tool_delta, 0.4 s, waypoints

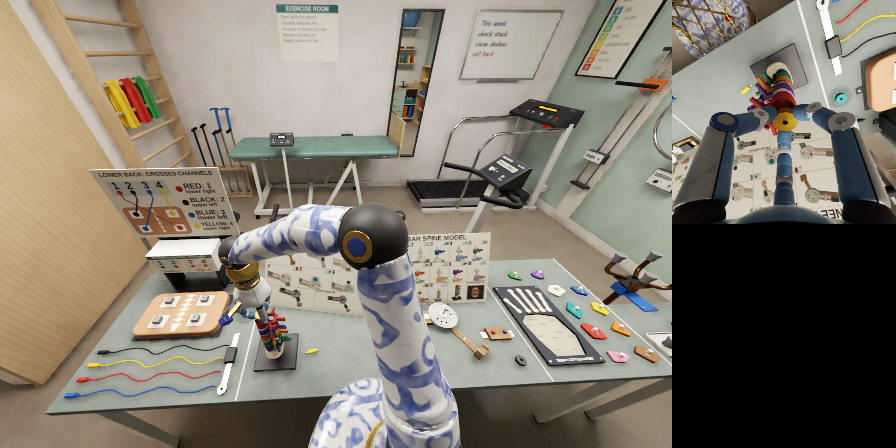R -218 598 353, -1 100 0, -62 -1 79, 22, tips 0 -17 145, 17 10 146, -17 10 146. Base. Camera 852, 0 61 79, 100 0 0

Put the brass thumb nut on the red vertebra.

R499501500500500607485t500513494i483492492m516489490 B500500500
